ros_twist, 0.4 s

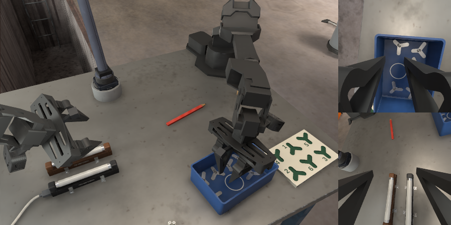R 313 -142 168, -24 68 -70, 96 4 -29, 66. L 524 89 94, 8 -18 -98, -100 -4 -7, 28. Camera 740 -198 598, -62 38 -69, 52 85 0

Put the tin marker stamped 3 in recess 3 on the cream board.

right_twist: {linear: {x: 0.000, y: 0.000, z: 0.000}, angular: {x: 0.00, y: 0.00, z: 0.00}}
right_gripper: {position: 0.066}
left_twist: {linear: {x: -0.005, y: -0.006, z: -0.039}, angular: {x: 0.06, y: 0.03, z: -0.02}}
left_gripper: {position: 0.020}
